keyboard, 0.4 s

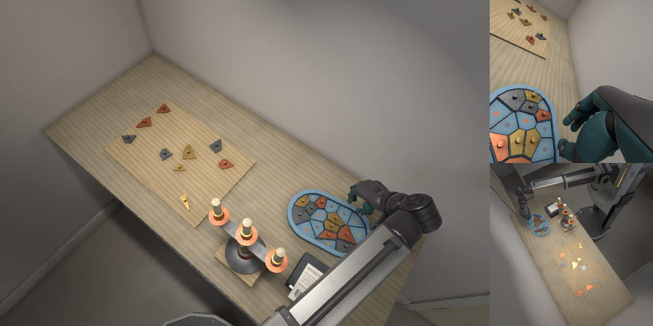R 336 808 311, 0 100 0, -38 0 92, 19, tips 15 31 122, 23 65 123, 6 65 123, -9 32 78, -18 32 70. Base. Camera 971, 1 87 49, 100 -1 0

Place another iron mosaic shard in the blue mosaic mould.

> a23 r86 w25 e2
